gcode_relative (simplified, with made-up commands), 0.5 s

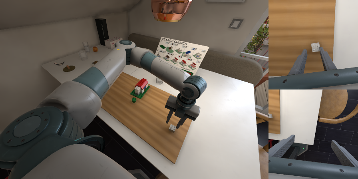R 420 -312 330, 0 0 -100, 0 -100 0, 128. L 459 57 69, -1 1 -100, 11 -99 -1, 44. Base. Head 38 43. Camera 120 49 572, 57 45 -69, 62 -78 0

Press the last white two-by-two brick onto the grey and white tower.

T1 G91 G1 X-0.1 Y0.3 Z0.1
T2 G91 G1 X0.1 Y-0.7 Z-5.8
